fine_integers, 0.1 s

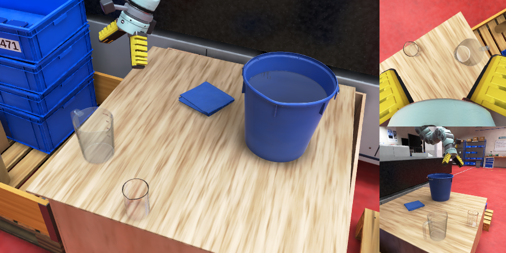R 502 159 964, 50 8 -86, 38 -91 13, 87. Camera 668 974 1444, -30 -70 -65, -93 38 2
50229,15921,96417,29353,6458,8197,8698

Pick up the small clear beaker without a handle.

49912,19719,95417,29015,8644,10345,8700
